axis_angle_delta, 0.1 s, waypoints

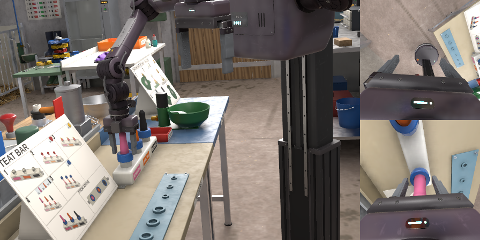R 300 -458 107, 0 0 -100, -54 84 0, 63. L 467 181 482, 0 0 -100, 0 -100 0, 110. Base. Camera 1075 862 639, -59 -76 -28, -77 63 -9

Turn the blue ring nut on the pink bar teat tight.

right position: 0.0 0.0 -0.1; rotation: -0.07 -0.17 -0.98 0.6; gripper: 4.4
left position: 0.0 0.0 0.0; rotation: -0.63 -0.78 -0.02 0.1
base: 0.0 0.0 0.0
